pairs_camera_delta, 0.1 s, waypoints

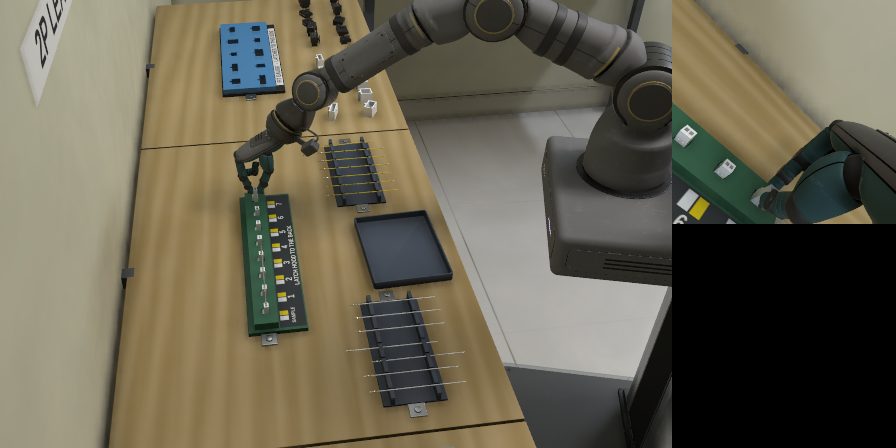R -144 -64 1350, -3 78 62, -100 1 -6, 0, tips 13 30 105, 14 46 106, 6 37 55. Base. Camera 1647, 0 -78 -63

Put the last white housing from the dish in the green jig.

position x=+1 y=+3 z=+2 rotation rx=+0.0 ry=+0.0 rz=+0.0 grip=+1 thumb thumb_x=+1 thumb_y=+7 thumb_z=-2 index index_x=+1 index_y=-6 index_z=-2 middle middle_x=+0 middle_y=+0 middle_z=+1 | base forward=+1 left=+0 turn_left=+0.0
